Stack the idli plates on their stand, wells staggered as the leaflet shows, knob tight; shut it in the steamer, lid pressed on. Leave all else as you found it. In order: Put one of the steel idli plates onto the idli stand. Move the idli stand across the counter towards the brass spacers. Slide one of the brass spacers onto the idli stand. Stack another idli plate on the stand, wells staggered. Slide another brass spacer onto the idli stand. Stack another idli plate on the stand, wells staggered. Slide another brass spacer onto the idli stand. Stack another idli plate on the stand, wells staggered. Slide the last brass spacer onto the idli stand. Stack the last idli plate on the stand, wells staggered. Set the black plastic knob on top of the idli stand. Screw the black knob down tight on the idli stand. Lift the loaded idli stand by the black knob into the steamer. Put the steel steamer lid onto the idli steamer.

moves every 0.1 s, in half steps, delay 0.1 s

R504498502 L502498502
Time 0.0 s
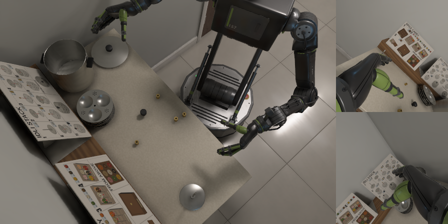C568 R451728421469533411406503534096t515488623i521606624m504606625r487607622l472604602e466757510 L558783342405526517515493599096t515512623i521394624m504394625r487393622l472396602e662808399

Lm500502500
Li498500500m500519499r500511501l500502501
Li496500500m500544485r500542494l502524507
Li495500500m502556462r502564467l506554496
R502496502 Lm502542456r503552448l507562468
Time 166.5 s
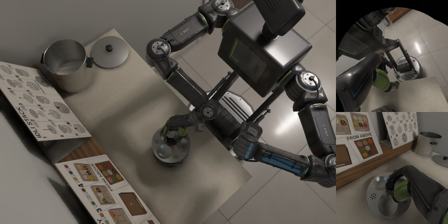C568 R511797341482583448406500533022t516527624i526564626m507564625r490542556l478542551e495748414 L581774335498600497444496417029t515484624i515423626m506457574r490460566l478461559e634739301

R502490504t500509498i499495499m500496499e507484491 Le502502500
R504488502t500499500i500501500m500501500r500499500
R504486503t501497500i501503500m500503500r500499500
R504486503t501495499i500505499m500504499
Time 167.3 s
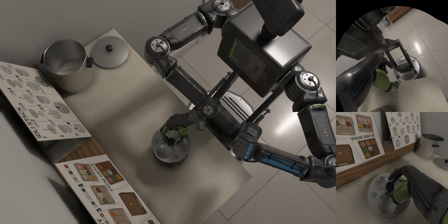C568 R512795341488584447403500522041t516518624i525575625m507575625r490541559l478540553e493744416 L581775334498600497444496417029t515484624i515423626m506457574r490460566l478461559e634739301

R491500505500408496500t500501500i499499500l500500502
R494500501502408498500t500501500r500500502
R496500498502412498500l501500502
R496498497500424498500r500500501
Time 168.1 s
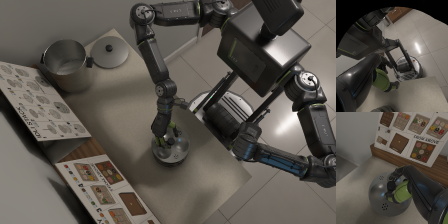C568 R511795341543584468439501421042t515518624i524575626m506575626r490540566l478540558e480737447 L580775334498600497444497417029t515484624i515423626m506457574r490460566l478461559e635739301

R500496496498460498500e498532496
R502496496500460498500e495566495
R502498500500464498500
R502498502498480500500
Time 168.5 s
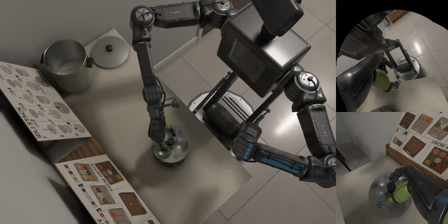C568 R511795340552584485471501404042t515518624i524575626m506575626r490540566l478540559e480742446 L580775335498600497444497417029t515484624i515423626m506457574r490460566l478461559e634739301

hold
R502498504500498500500
R502498504
hold
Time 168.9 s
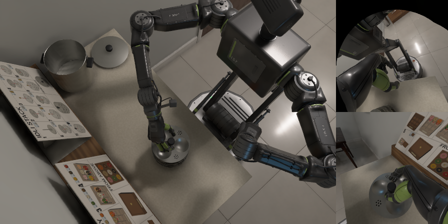C568 R511795340553584489480500402042t515518624i524575626m506575626r490540566l478540559e480746445 L580775335498600497444496417029t515484624i515423626m506457574r490460566l478461559e634739301

hold
R496502502t500504500i500496500m500496500
R492506501t500505500i500494500m500494500
R492504501t500505500
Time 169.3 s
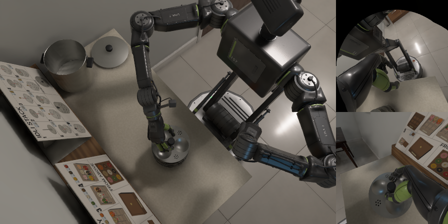C568 R510795340553584489480500402038t515520624i524573626m506574626r490540566l478540559e480747445 L580775334498600497444497417029t515484624i515423626m506457574r490460566l478461559e634739301

R498500502t500504500i500494500m500494500
Rt500504500i500494500m500494500
Rt500504500i500494500m500494500
Rt500505500i500494500m500499500
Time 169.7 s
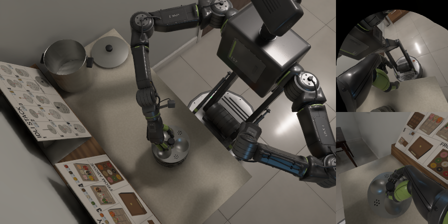C568 R510796340554584489480500402027t515525625i524566626m506567626r490540566l478540559e480747445 L580775335498600497444497417029t515484624i515423626m506457574r490460566l478461559e634739301

Rt500507499i499496499m500496498
Rt501519494i498491496m500490495r500500498l500500498
Rt503531488i497485494m500484493r500500497
Rt504533487i498483494m499484493l501500497
Ri498482494m499483493r500500497
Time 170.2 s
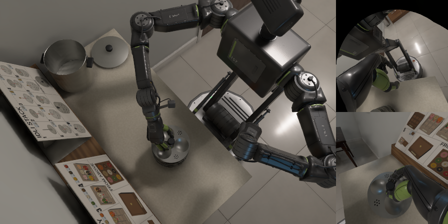C568 R510796340553584489480500402023t515527624i524564625m506565625r490540563l478540557e480747445 L580775334498600497444497417029t515484624i515423626m506457574r490460566l478461559e634739301

Rr500500497l501501498
Rl501500498
R498498502r500500497l500500498
R500510502
R500520504500504500500t503533487r500501497l500500498
R499522506500520502500
